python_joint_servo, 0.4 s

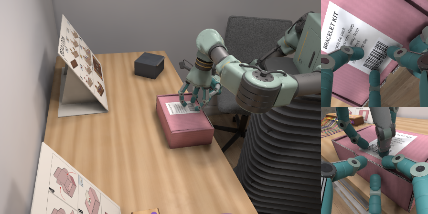R joints 28 18 -45 115 -139 41 -78, 478 107 72, 41 90 -10, 71 -39 -58, 26, tips 0 -21 146, 18 10 146, -18 12 147. L joints 93 35 -88 106 -133 113 -67, 513 164 87, 15 5 -99, -17 -98 -7, 39, tips 0 29 148, 22 -13 147, -24 -13 147. Torso joints 265. Base. Camera 535 1051 675, 9 -82 -57, -99 -13 4
right.servo_j([0.486, 0.322, -0.781, 2.006, -2.430, 0.711, -1.358])
right.gripper.move(0.026)
right.move_thumb(0.000, -0.021, 0.146)
right.move_index(0.018, 0.010, 0.146)
right.move_middle(-0.018, 0.012, 0.147)
left.servo_j([1.622, 0.619, -1.537, 1.855, -2.324, 1.974, -1.163])
left.gripper.move(0.039)
left.move_thumb(0.000, 0.029, 0.148)
left.move_index(0.022, -0.013, 0.147)
left.move_middle(-0.024, -0.013, 0.147)
torso.move(0.265)
base.move(0.000, 0.000, 0.000)

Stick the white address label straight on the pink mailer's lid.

right.servo_j([0.641, 0.496, -0.821, 1.933, -1.852, 0.668, -1.689])
right.move_middle(-0.018, 0.011, 0.146)
left.servo_j([1.683, 0.688, -1.517, 1.888, -2.293, 2.037, -1.234])
left.move_thumb(0.000, 0.028, 0.148)
torso.move(0.264)
